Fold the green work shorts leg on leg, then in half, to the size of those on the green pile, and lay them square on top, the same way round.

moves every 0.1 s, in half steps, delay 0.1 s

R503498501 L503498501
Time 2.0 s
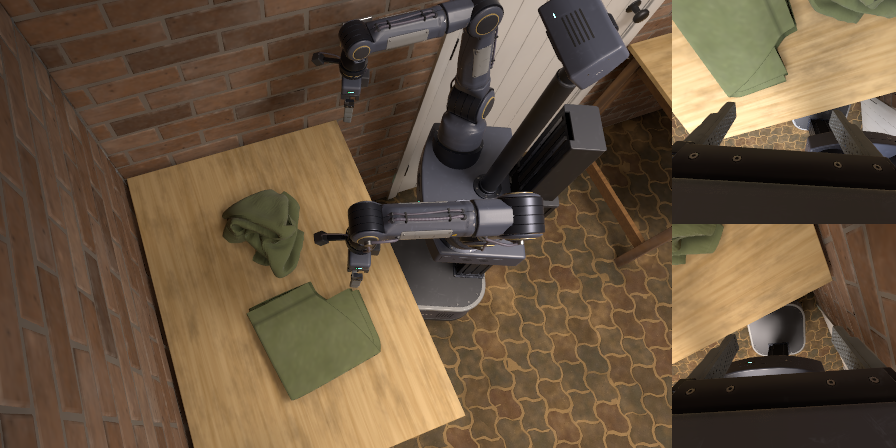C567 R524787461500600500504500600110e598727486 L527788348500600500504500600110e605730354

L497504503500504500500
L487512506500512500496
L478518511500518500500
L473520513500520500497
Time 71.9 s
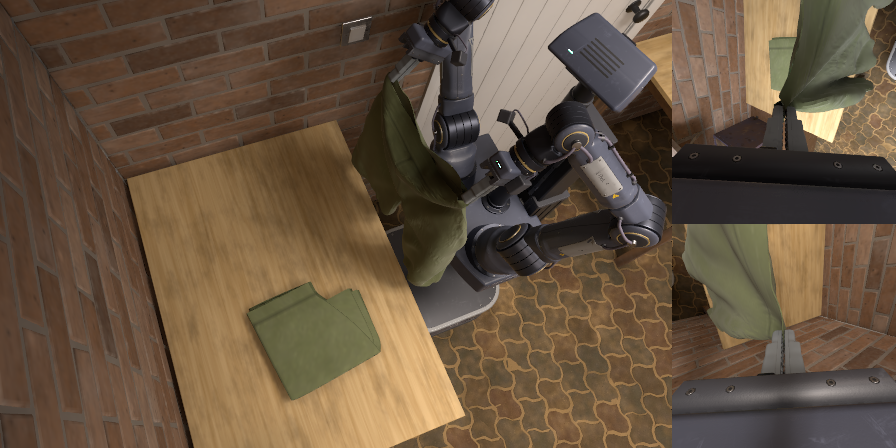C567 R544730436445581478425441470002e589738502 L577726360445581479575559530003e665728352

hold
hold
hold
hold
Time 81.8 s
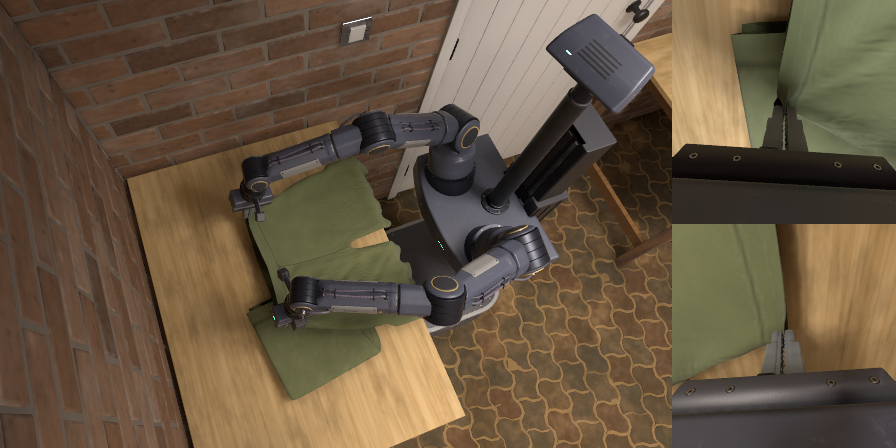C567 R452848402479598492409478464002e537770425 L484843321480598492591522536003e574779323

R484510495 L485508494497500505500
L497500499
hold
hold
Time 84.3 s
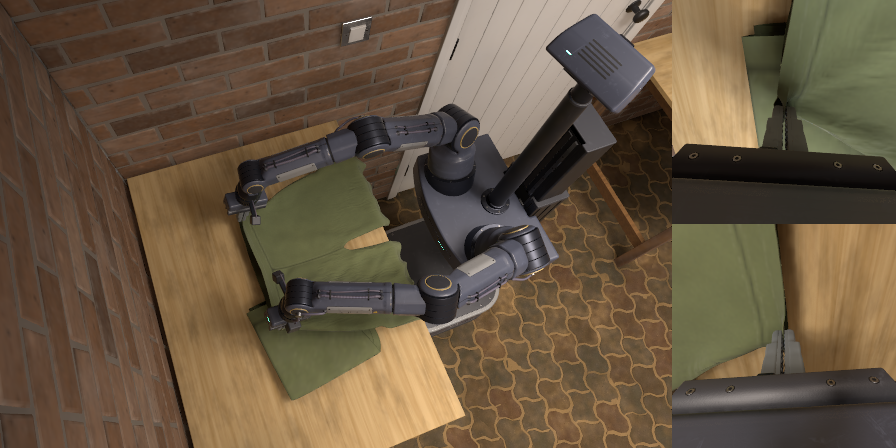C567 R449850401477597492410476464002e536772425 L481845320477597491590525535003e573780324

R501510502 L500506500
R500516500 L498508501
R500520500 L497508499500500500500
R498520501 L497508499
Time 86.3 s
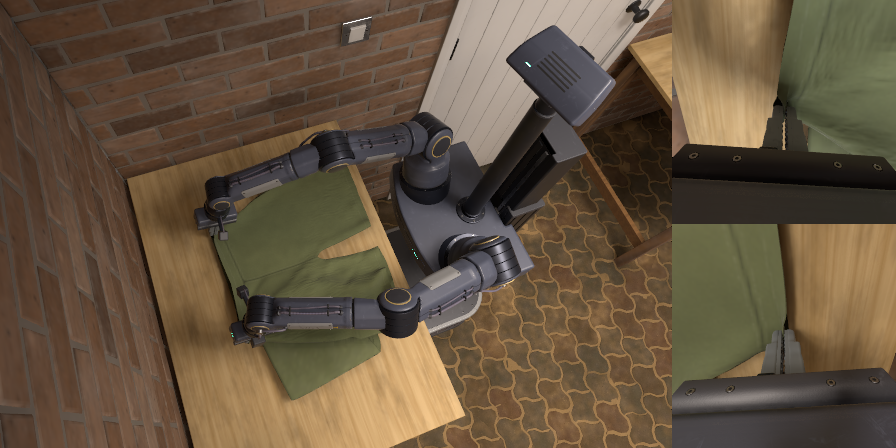C567 R427858392478597491409476465002e513776417 L459850312478597492590523536003e551783316

hold
hold
hold
hold
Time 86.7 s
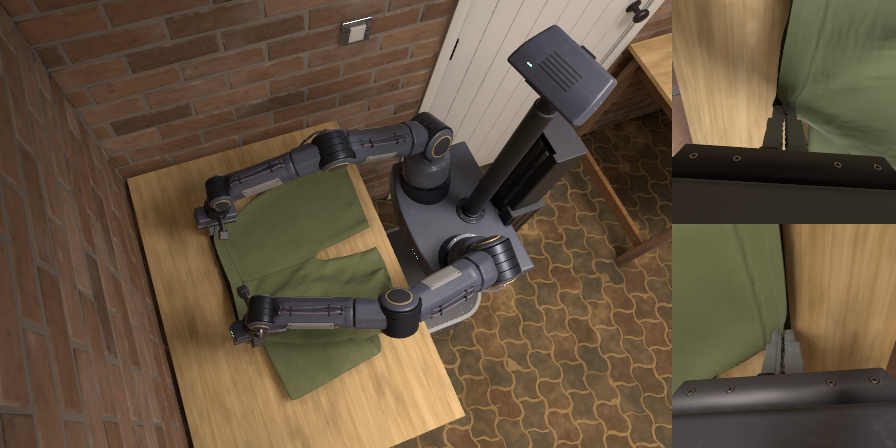C567 R427858392478597491409476465002e513777417 L460849312478597492590524536003e551783317

hold
hold
R503498501500500500529
hold
hold
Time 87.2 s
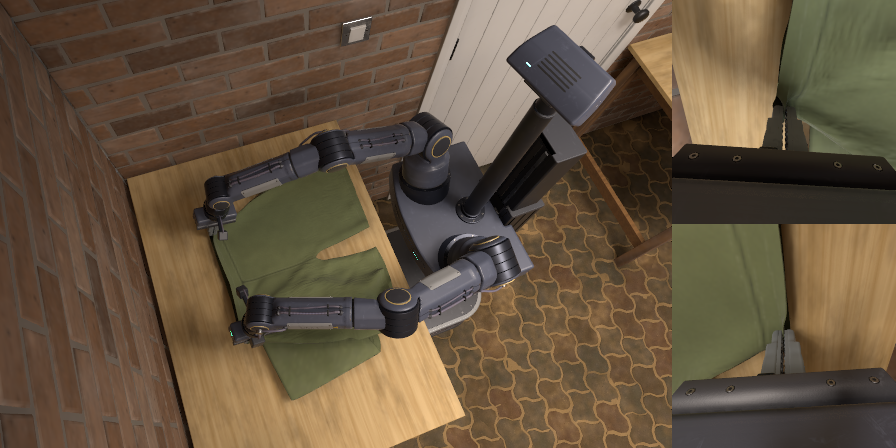C567 R427858392478597491409476465002e513777417 L459849312478597492590524536003e551783317

hold
hold
hold
hold
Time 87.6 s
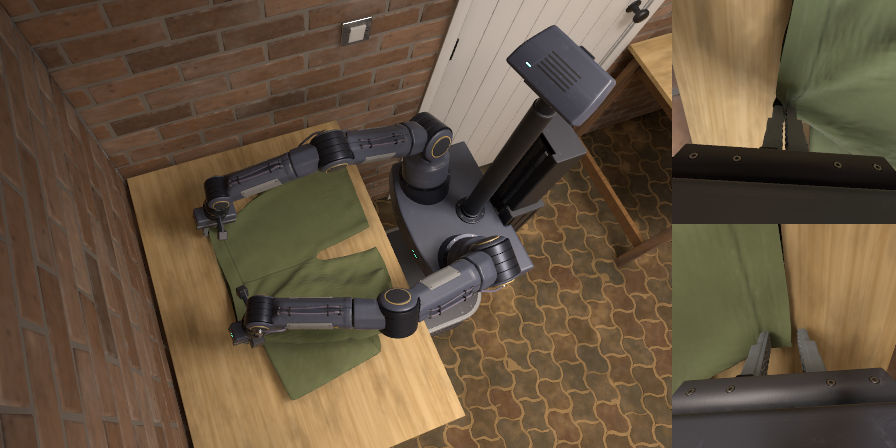C567 R427858392478597491409476465031e513777417 L459849312478597492590524536003e551783317

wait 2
R502482499
R499466498
R497454499
R497450499500500500503
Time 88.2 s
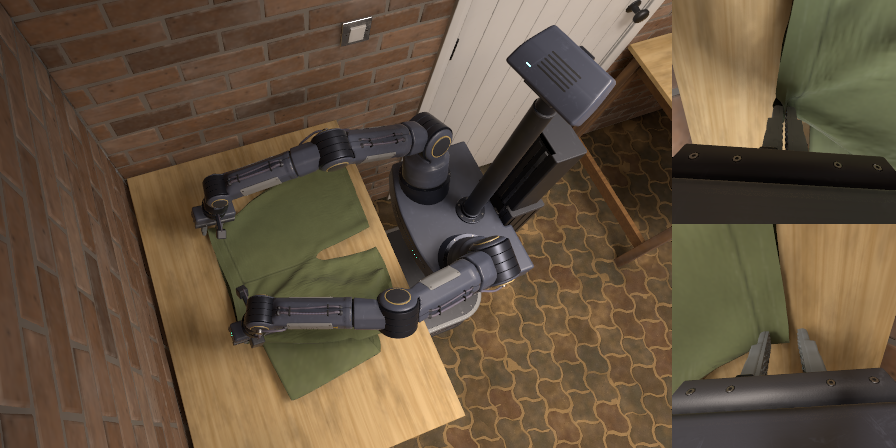C567 R427852392478597491409476465031e513775418 L459849312478597492590524536003e551783317

R497452499
R499460498
R501480502
R503492501
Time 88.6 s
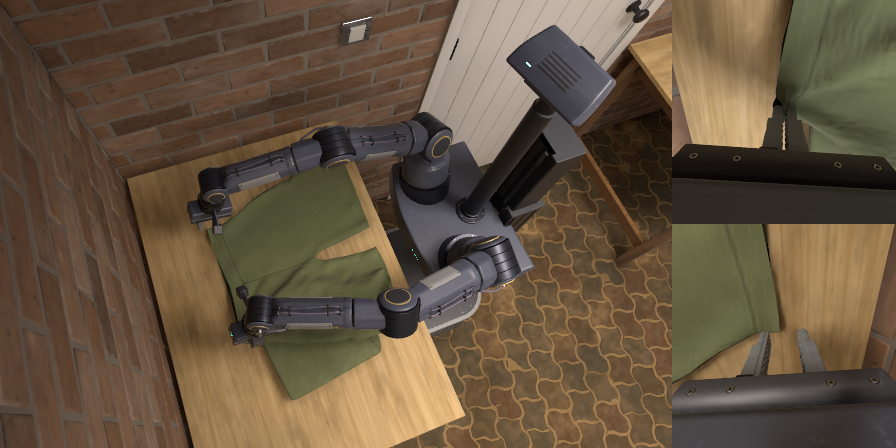C567 R426844391478597491409476465034e514774418 L459849312478597492590524536003e551783317

R503498501
hold
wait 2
R521494499497500499500
R543490496493498498500
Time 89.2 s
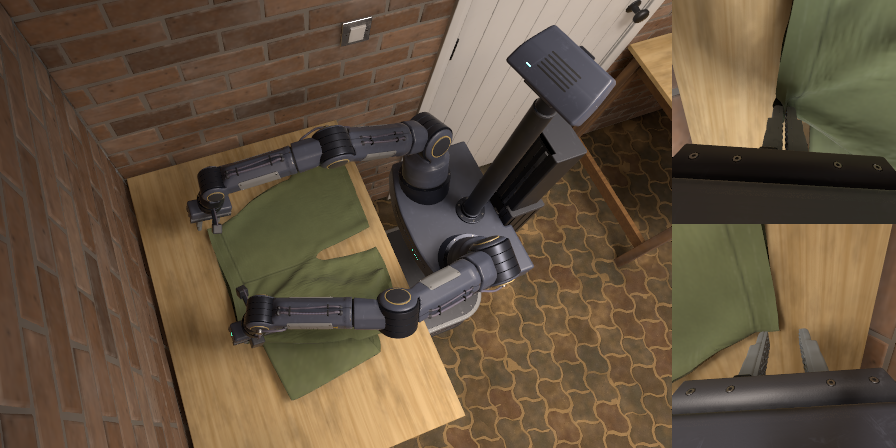C567 R426844392478597491409476465034e515772419 L459849312478597492590524536003e551783317

R557484494492498496500
R561484495492498496503
R567484493490498495500
R572484493489498493500
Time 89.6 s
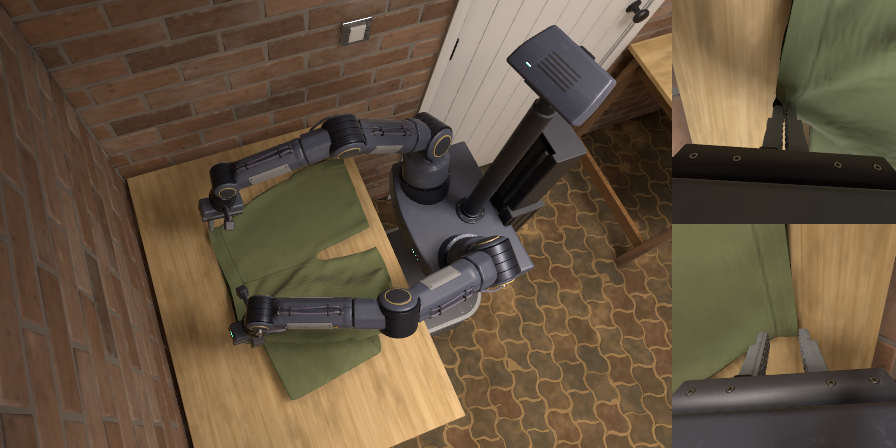C567 R438842390481597485409477465034e523758421 L459849312478597492590524536003e551783317

R576484494489496493500e538450515
R580484493487496494500
R585482491487498494500
R587484490487498492503
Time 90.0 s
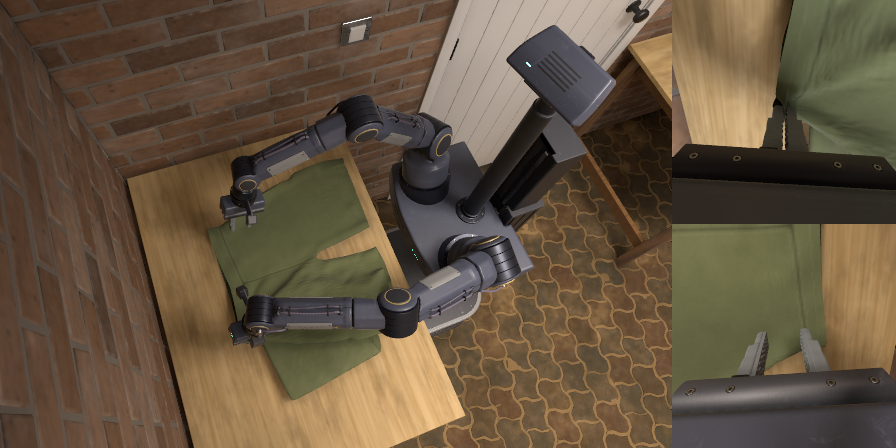C567 R455838389486596476409478465037e532746427 L459849312478597492590524536003e551783317

R589486490487496492500
R592486491485496492500
R596486490485496492500
R594490490485496492503e536472534
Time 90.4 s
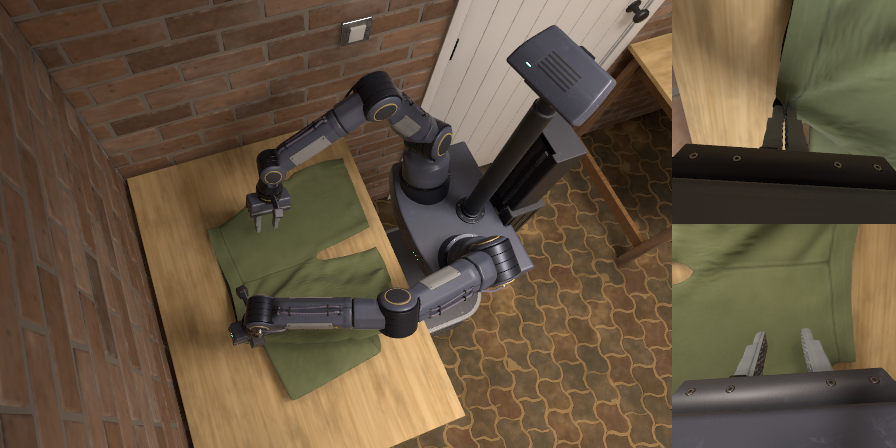C567 R474835387492593465409479465040e541737436 L459849312478597492590524536003e551783317

R596492490484496490500
R596492490486496490500
R593494489487496492500
R592498487489496491500
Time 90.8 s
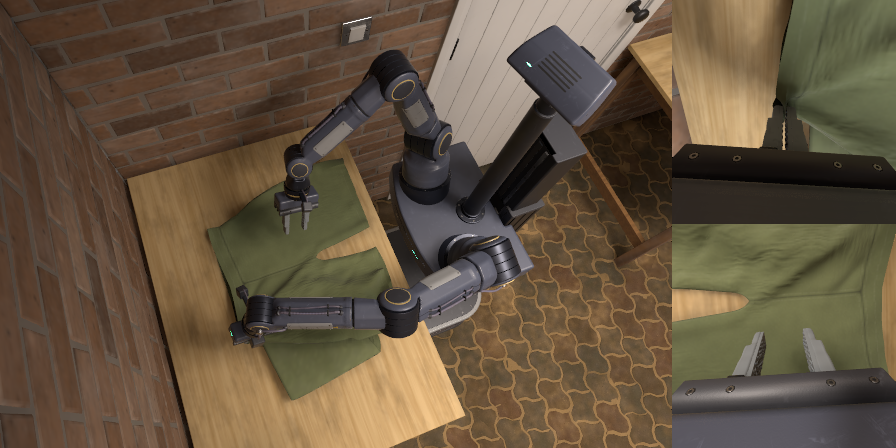C567 R497834385500589454408482465043e549732445 L459849312478597492590524536003e551784317

R593500482492498490500
R593500474495498491500
R589502465493500492500
R588506459493500492500e514494491
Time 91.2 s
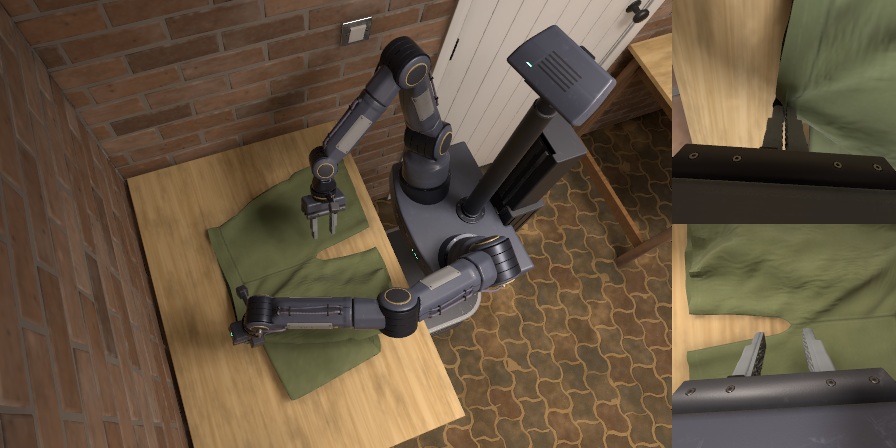C567 R515834381505587450408485465043e554730449 L460849312478597492590524536003e551784317

R584508454495498491500e510496480
R582508448495498491500
R580510442495500491500
R575512440495500491500
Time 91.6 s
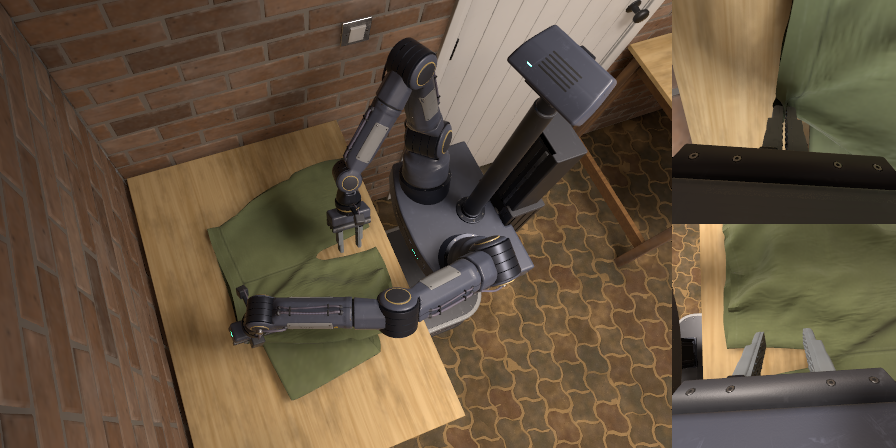C567 R533836370511584447407490465043e556729445 L460849312478597492590524536003e551784317

R571512439493498492500
R568512438494498494500
R564514439496500493500
R562514438496500493500e486516450
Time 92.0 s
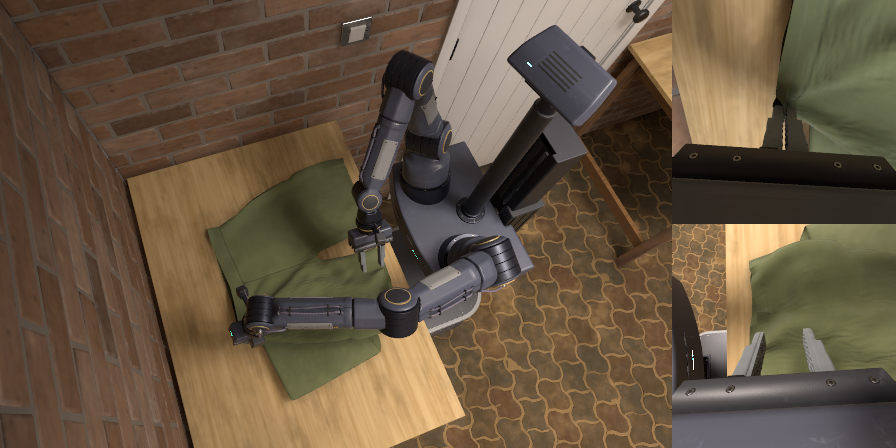C567 R550840356517581444407495465043e553731436 L460849312478597492590524536003e551784317

R554514440494500494500e482518451
R552514445494498494500
R546514449496498495500
R541512453496500495500
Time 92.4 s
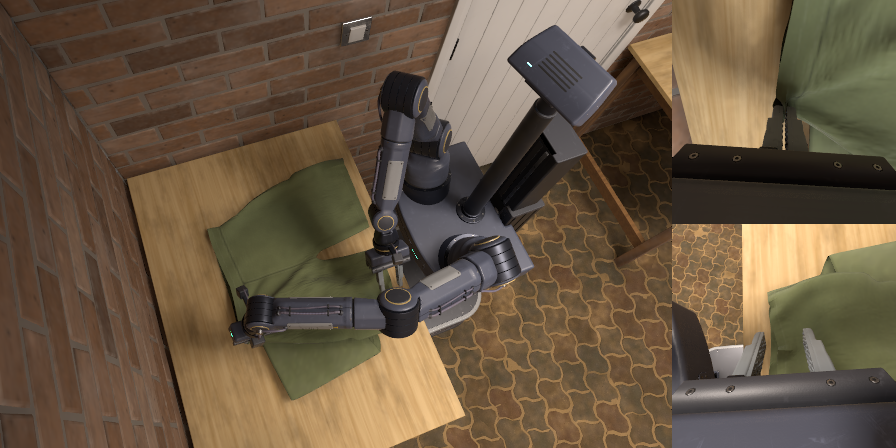C567 R560843345521579442407498464043e550735425 L460849312478597492590524536003e551783317

R538512456496500495500
R529510465497500497500
R517506480
R507500496
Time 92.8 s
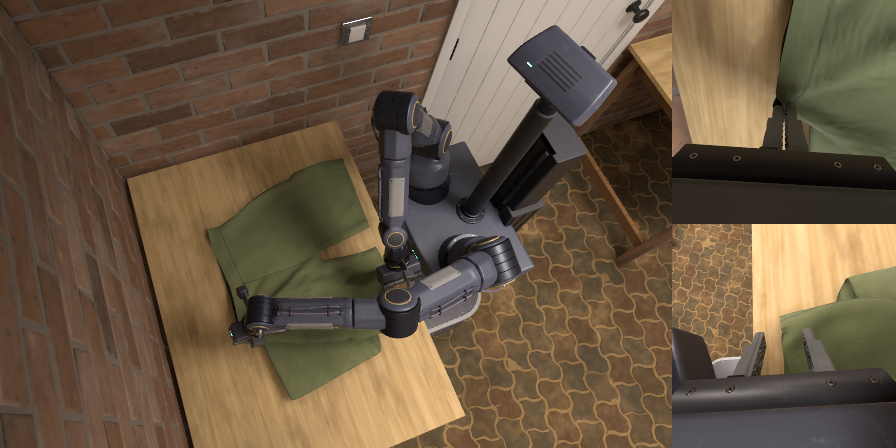C567 R567846336523577440407500464043e547739419 L460849312478597492590524536003e551783317

hold
hold
R498508494
R496516487
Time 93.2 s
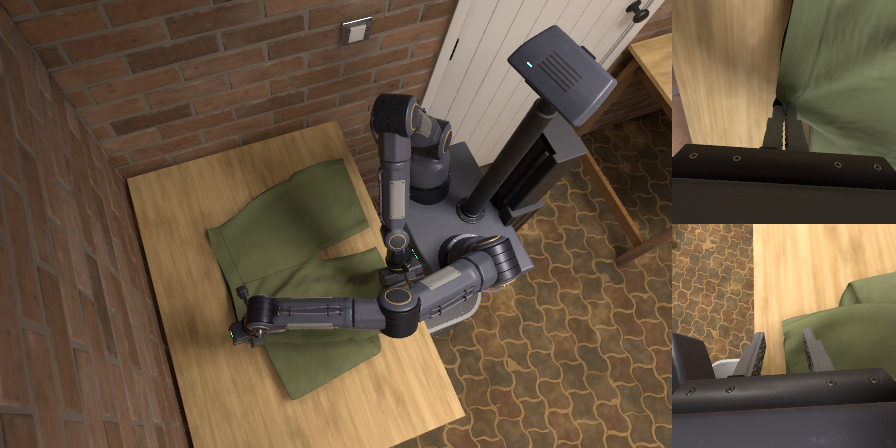C567 R567846335523577440407499464043e546740419 L460849312478597492590524536003e551783317

R494522481499500498500
R493526477
R493528477500498500500
R493526477
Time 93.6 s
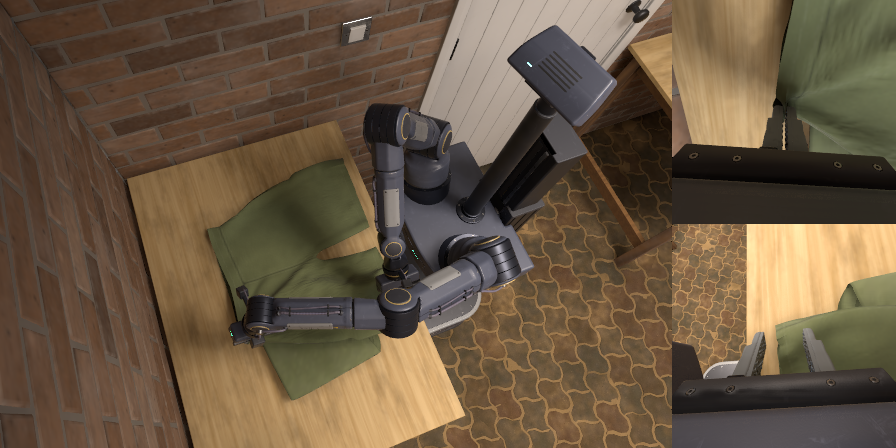C567 R566851331524577440407500464043e541746413 L459849312478597492590524536003e551783317

R494522481
R495518485
R498510492
hold
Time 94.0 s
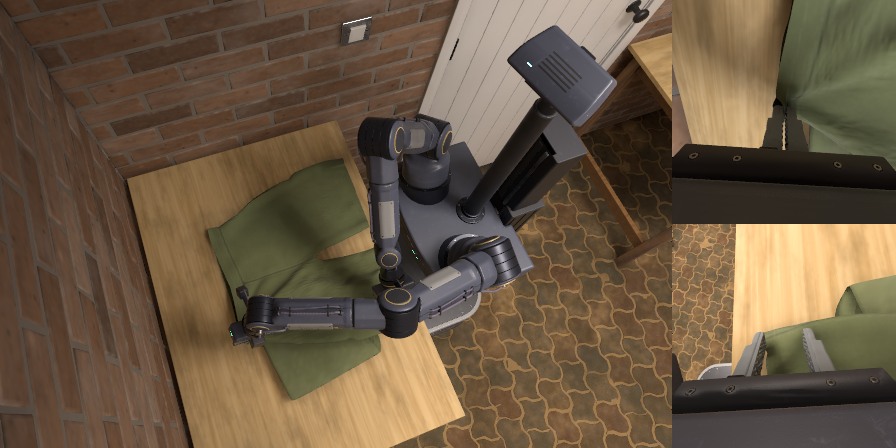C567 R564856326524577440407500463043e539750409 L460849312478597492590524536003e551783317

hold
hold
R503500501
R503502501
R503504501
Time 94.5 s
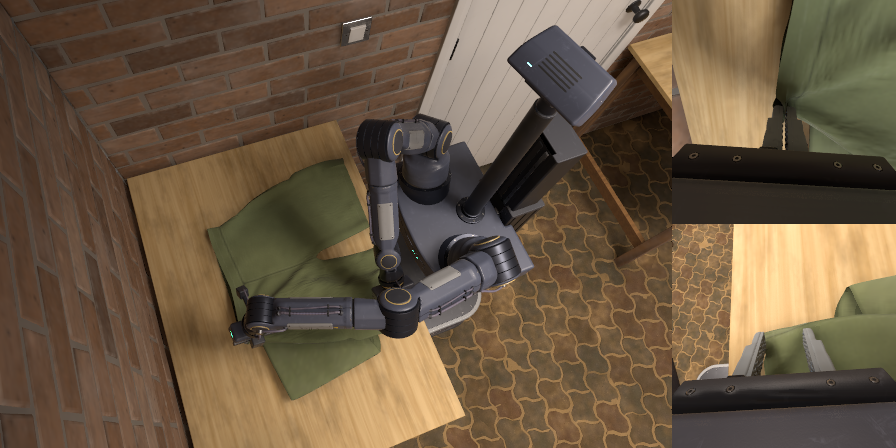C567 R564857326524577440407500463043e539750409 L460849312478597492590524536003e551783317

R501506502
R501506502
R501506502
R503504501
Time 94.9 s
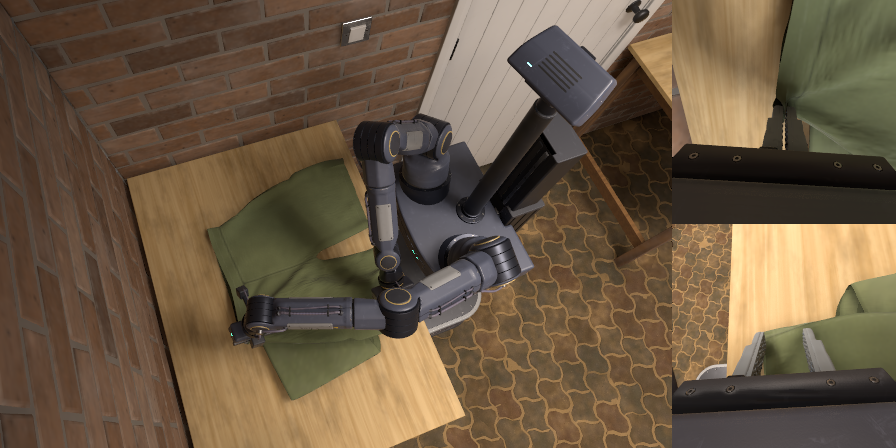C567 R564858326524577440407500463043e537752409 L460849312478597492590524536003e551783317

R503504501
R503504501
R501506502
R501506504
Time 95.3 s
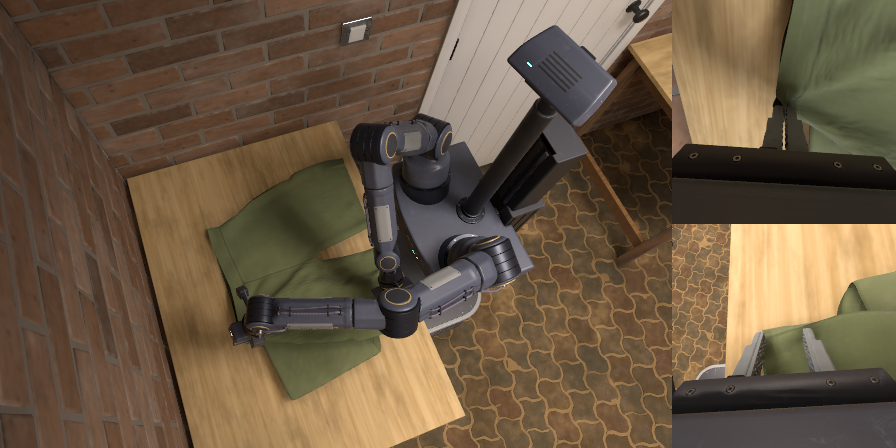C567 R564859326524577440407500463043e535754408 L460849312478597492590524536003e551783317

R501506504
R503506501
R501498502 L503496501
hold
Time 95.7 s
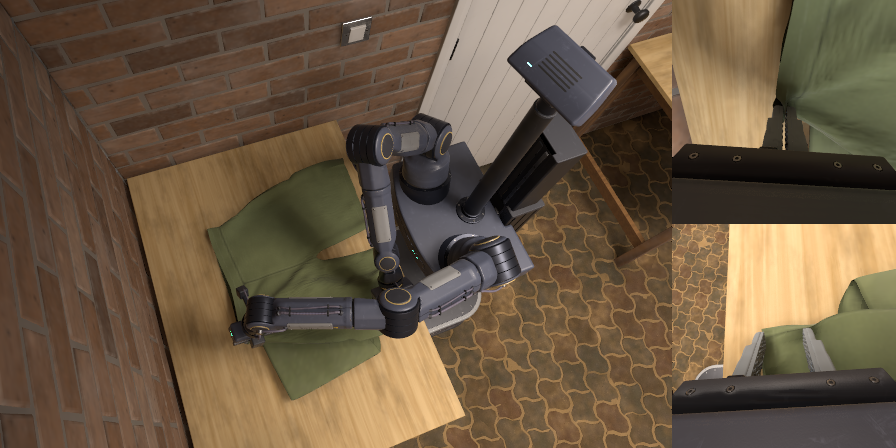C567 R564860326524577440407500463043e534754409 L460849312478597492590524536003e551783317

R503500501
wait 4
R503500501
R503502501
hold
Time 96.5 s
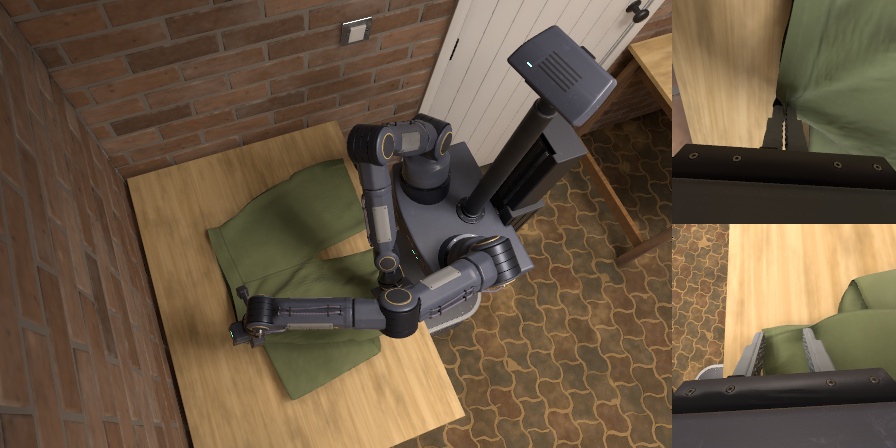C567 R564860326524577440407500463043e534754409 L460849312478597492590524536003e551783317

R503502501500500500494
hold
R503504501500500500492
hold
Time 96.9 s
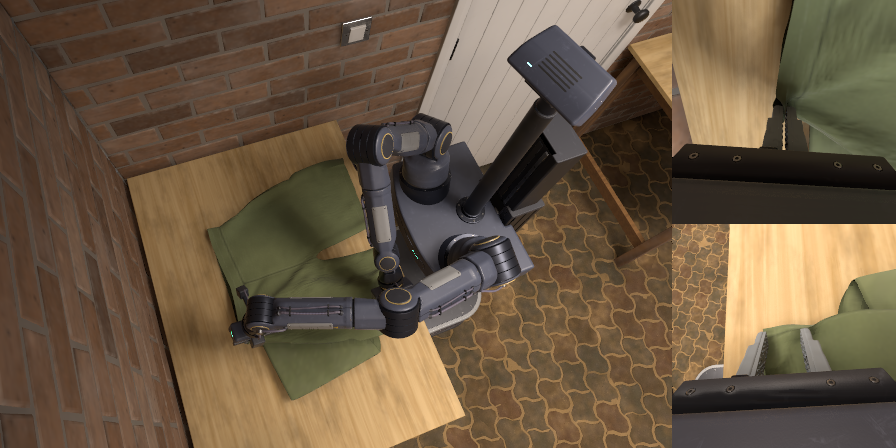C567 R564860326524576440407500463035e534755409 L460849312478597492590524536003e551783317

R501502502500500500494
hold
R501504502500500500492
hold
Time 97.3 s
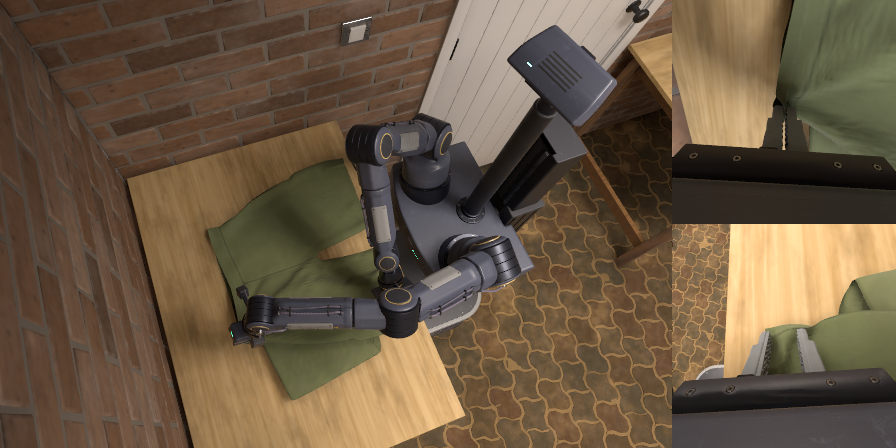C567 R565860326524576440407500463022e533755409 L460849312478597492590524536003e551783317

R501502502500502500493
R501504502
R501504502500500500497
hold
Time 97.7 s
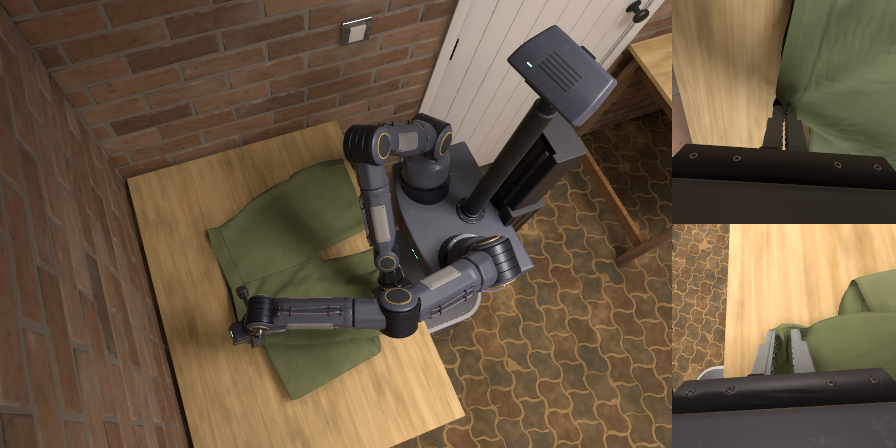C567 R564860326524576439407500464013e532756409 L460849312478597492590524536003e551783317

R503502501501500502495
hold
R503504503
hold
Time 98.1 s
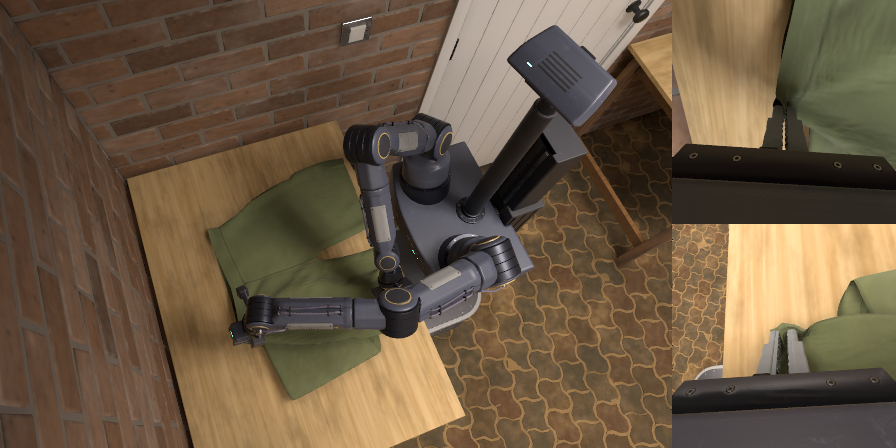C567 R564860326523576439407499464008e532756409 L460849312478597492590524536003e551783317

hold
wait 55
R502500506 L501498502500498500500
R501496508 L499496504501496502500
R499492511502500499495 L500494506501496502500
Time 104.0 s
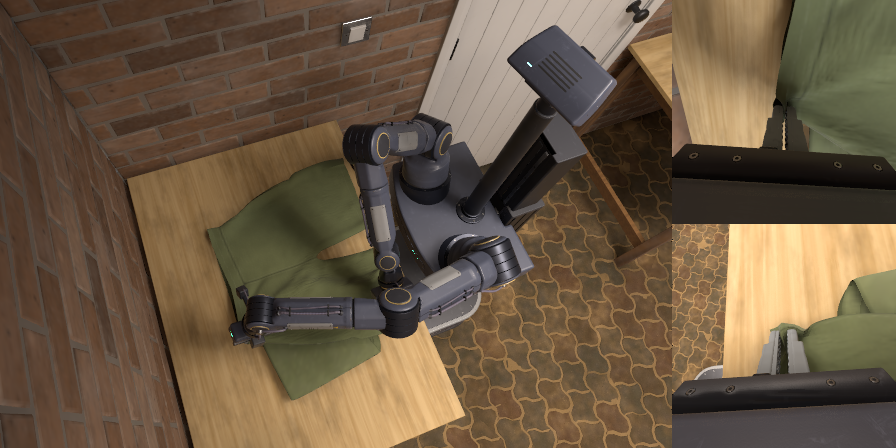C567 R564860327523576440407500464007e533755410 L460849312478597492590523537003e551783317

R499488511 L501492504499496503500
R498486513 L499492504499494503500
R497484516 L498492507501494502500
R495482516 L499490509501494502500
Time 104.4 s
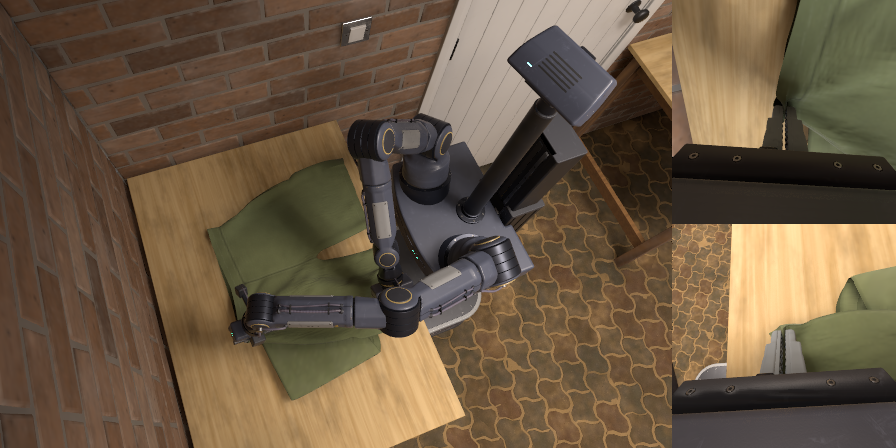C567 R564857329524577440407500464003e535751412 L459848313477597491588525540003e551782317

R495480516502500499500 L499490509501492504500
R496478520 L499488509504486505500
R495476523 L499486511506482506500
R492472526 L496484514507478508500
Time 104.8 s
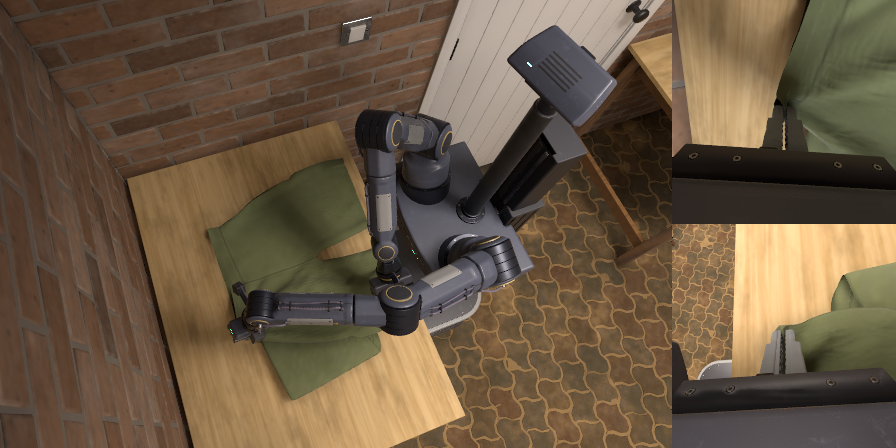C567 R562852333524577441407501464003e540745416 L458845315475596491583526549003e551780318

R492468528 L497482516509476508500
R492466532 L497480518509476508500
R490464533 L495478518509476508500
R488460535 L494478521509476508500
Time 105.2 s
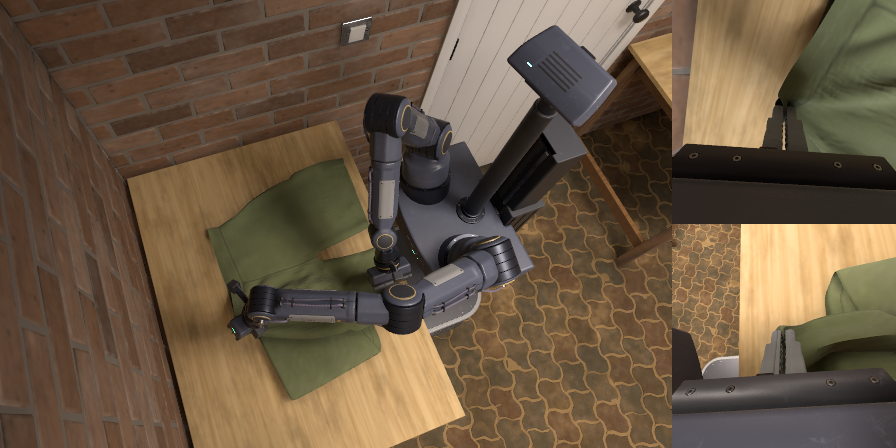C567 R559845339524577441407501464003e545739423 L457842318471595492571527565003e552777318

R487456538 L494474521509474508500
R488456542 L495474523509474510500
R486456542 L493476523509474510500
R486454542 L493478523509472510500
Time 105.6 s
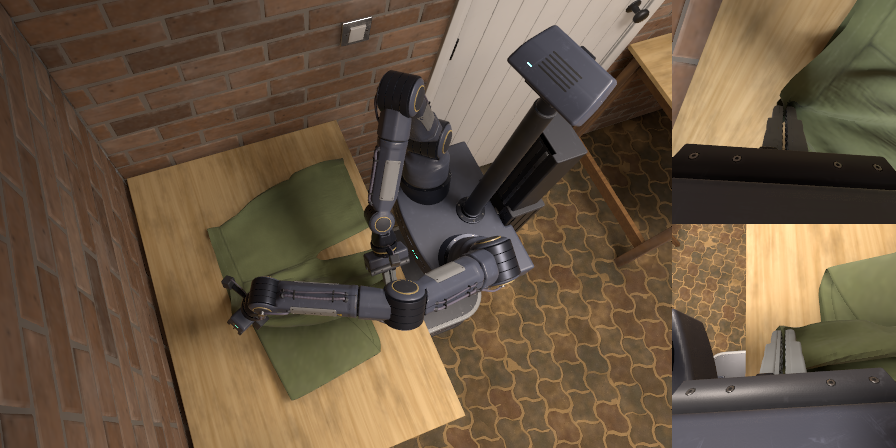C567 R556835348524577441407501464003e552732434 L455837323466594493555526579003e553774320

R485454543 L493478523511472509500
R485454545503500501500 L492480526513472508500
R485452545507500502500 L490482528515470506500
R484446547507500502500 L491482530517470507500
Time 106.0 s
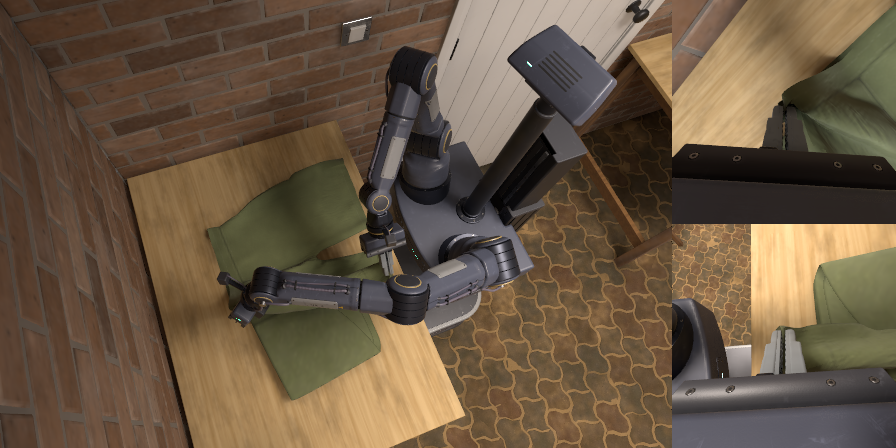C567 R553827356523578442407501464003e560728446 L453833327462592493538522590003e553771323

R483442550507500502500 L491482530517470507500
R483442552509500503500 L491482530517468507500
R483440552509498503500 L490482533519468506500
R483440552508498504500 L488482535519470506500e495502512
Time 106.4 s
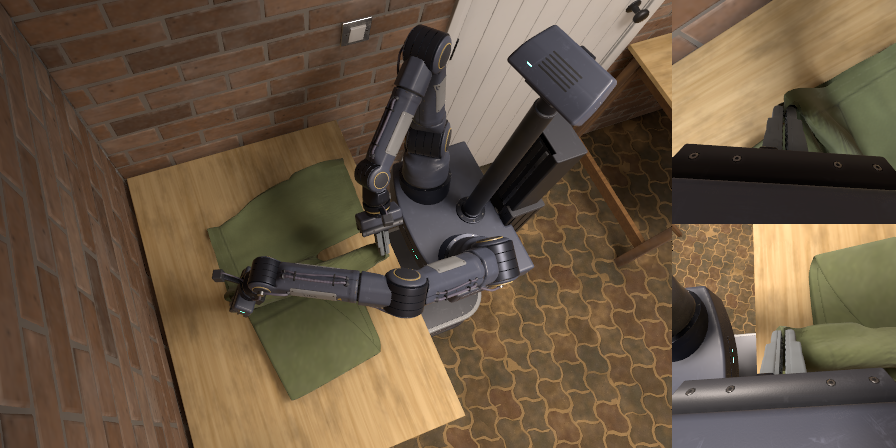C567 R548814367522582446407501464003e567726460 L451830334459591496514511598003e552770326

R481442552509500503500 L486484536517468507500e496502514
R481448552509500503500 L488486533518468509500
R482452554509500501500 L488488533520468508500
R482462554509500501500 L488490533519468506500
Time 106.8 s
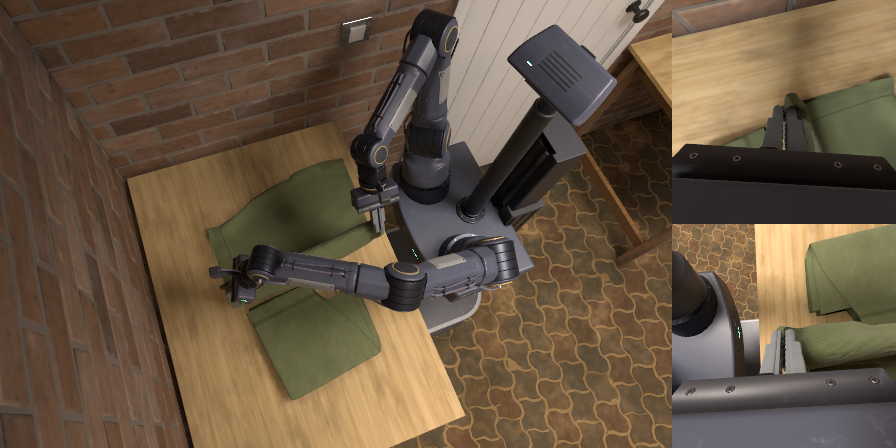C567 R544802378520585451407501463003e571728472 L448827341455589498491497600003e551769329

R483470550508500504500 L488492533517468507500
R491484530505500503500 L492494521510480505500
hold
R504500499
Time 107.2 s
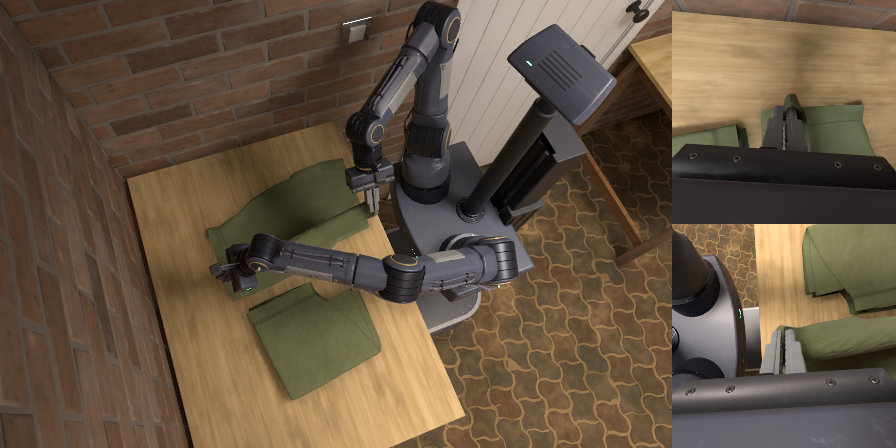C567 R540797387518588455407501464003e573729476 L445825347452588498473487595003e550769332

hold
hold
R504498501
hold
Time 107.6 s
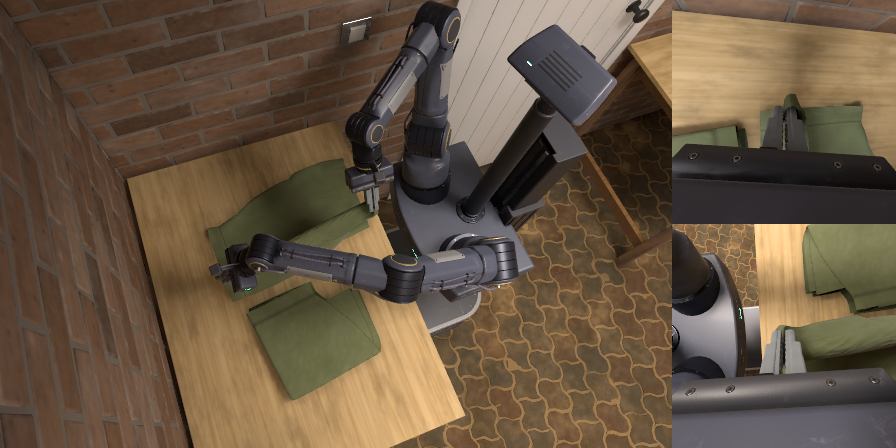C567 R540797387518588455407501464003e573729476 L445825347452588498473487596003e550769332

hold
hold
hold
hold
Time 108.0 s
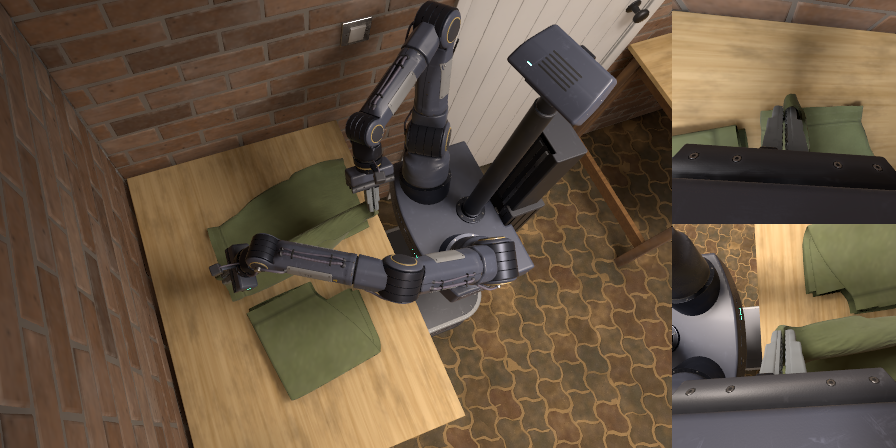C567 R540797387518588455407501464003e573729476 L445825347452588498473487596003e550769332

hold
hold
hold
hold
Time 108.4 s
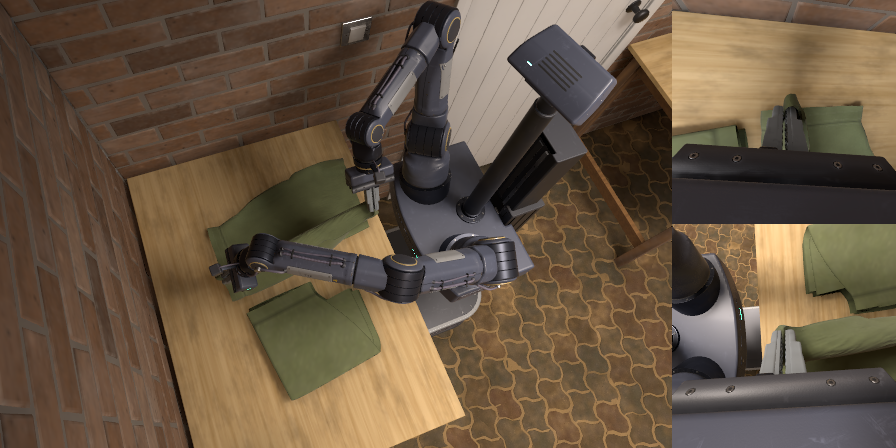C567 R540797387518588455407501464003e573729476 L445825347452588498473487596003e550769332

hold
hold
hold
hold
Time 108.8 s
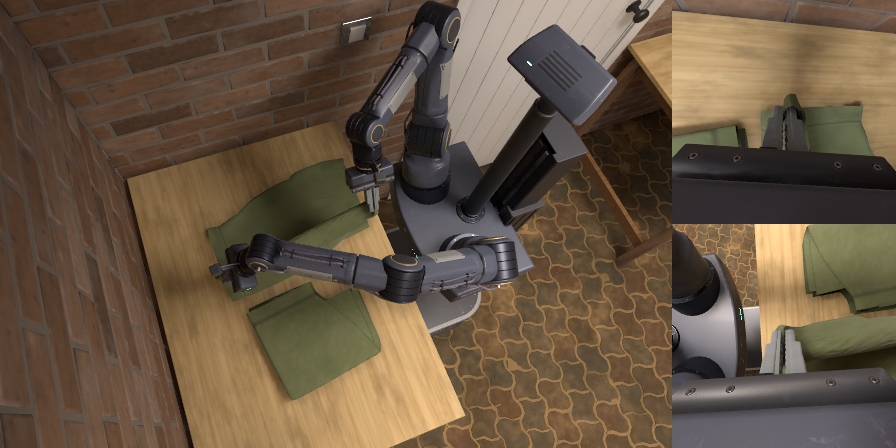C567 R540797387518588455407501464003e573729476 L445825347452588498473487596003e550769332

hold
hold
hold
hold
hold
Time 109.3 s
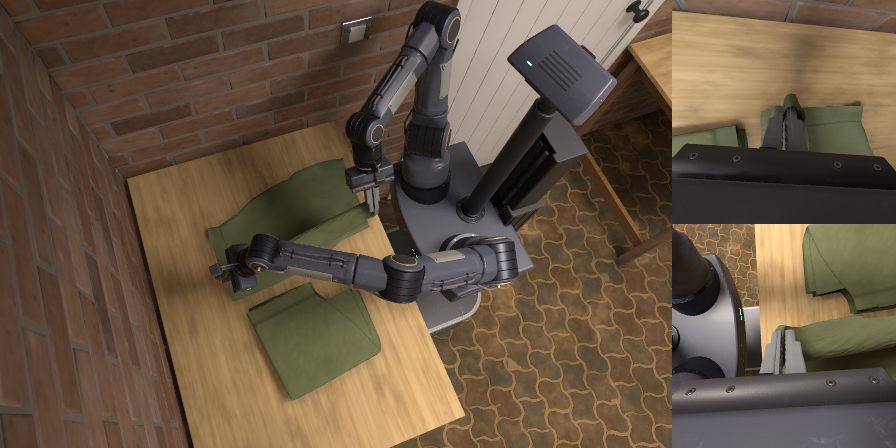C567 R540797387518588455407501464003e573729476 L445825347452588498473487596003e550769332

hold
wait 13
R503506495 L502498499501498502500
R503516491 L502500499503496501500
R503522491 L502500499504494501500
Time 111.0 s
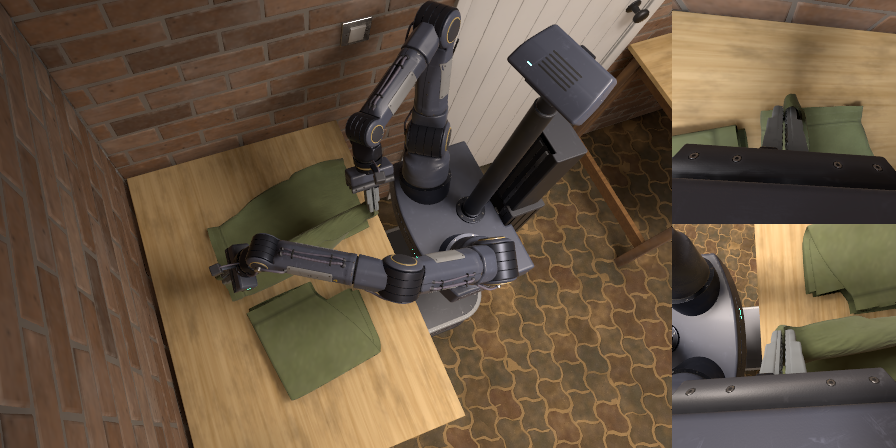C567 R540799386518588455407501464003e572728475 L445825347451587498472486595003e551769332

R501522491503500501500 L501500502504492501500
R501522496 L501498502503492503500
R501520497 L501498504505492503500
R502514499501500502500 L501498504505492503500
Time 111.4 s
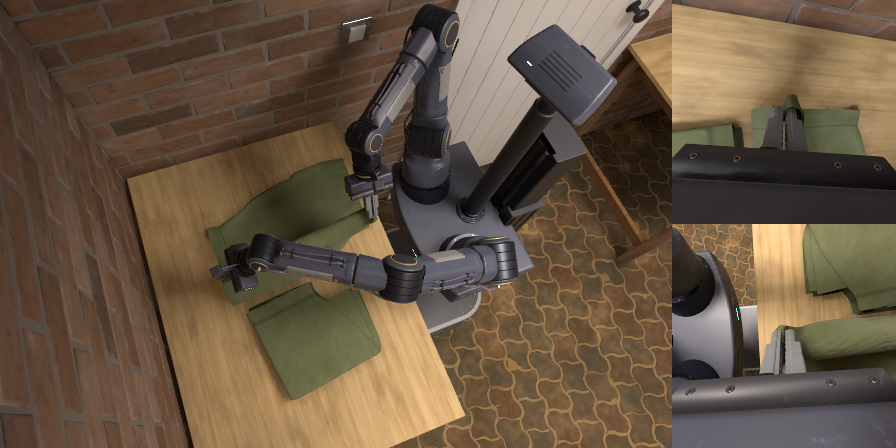C567 R540804384518588456407501464003e571728472 L445826347450587498468483593003e551768332

R499508504503500503500 L498500507508490504500
R495504518507500502500 L495500512512484505500
R490502535509500503500 L495500518514482504500
R481500552508500504500 L492500528515480506500
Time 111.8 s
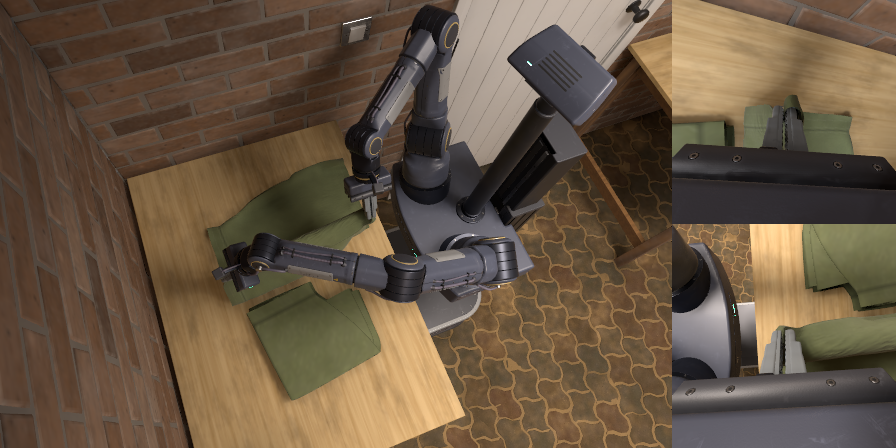C567 R539806387517590459407501464003e571728473 L444826349448586500460476588003e550768333

R476500569509500503500 L488502535516480505500
R473500578509500503500 L485502538516480505500
R470500583509500503500 L486504540516478505500
R470502583512500505500 L486504542516476505500
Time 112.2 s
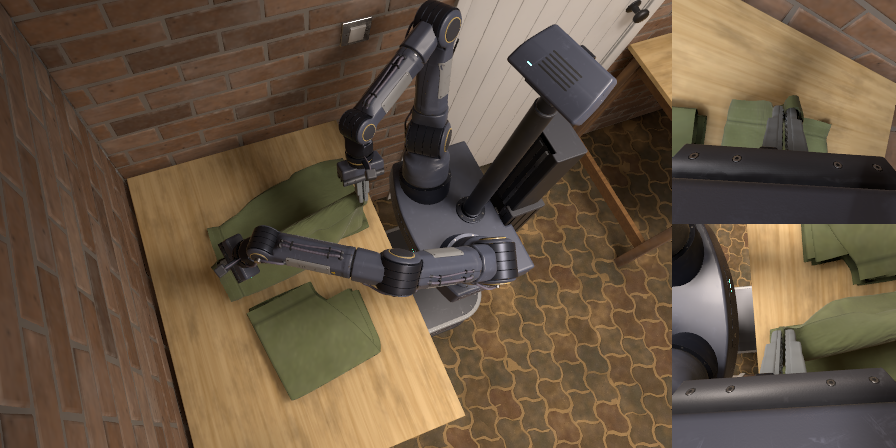C567 R533806402514593465407500464003e575730480 L441827356445584502448465578003e548769338

R472504576512500505500 L486506540519476506500
R475512571512500505500 L485512538521476506500
R477522566514500504500 L485518538524474503500
R478534562514500504500 L487524538524472503500
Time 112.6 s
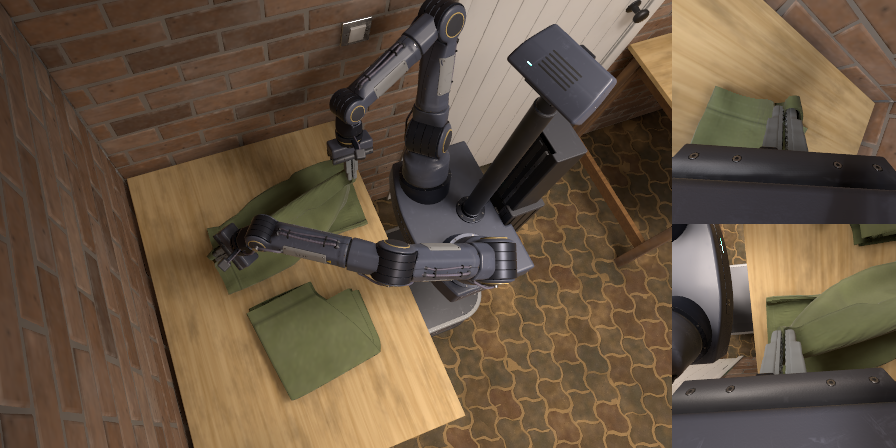C567 R526808418511595472407500463003e577731484 L437830366442581503437452561003e546772344

R479542559514500504500 L486528536525472505500
R481548557514500504500 L488532533525472505500
R484548554512500505500 L489532531524472503500
R483550552512500505500 L488530529524474503500
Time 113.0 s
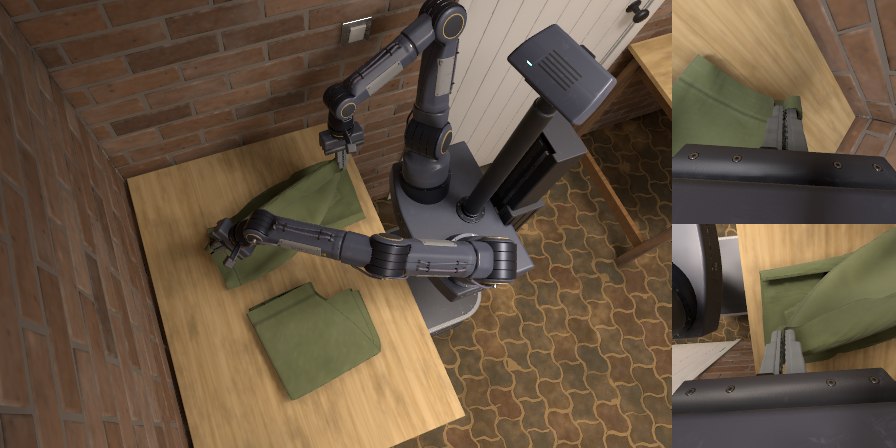C567 R520818431508598481407501463003e576730482 L434836374439579506428442537003e543776349

R484550547512500505500 L491530524522476503500e490524514
R486552542512500505500 L492530521522476503500e491524511
R489552537510500505500 L494528519520476504500
R492550532509500503500 L492524515518480503500
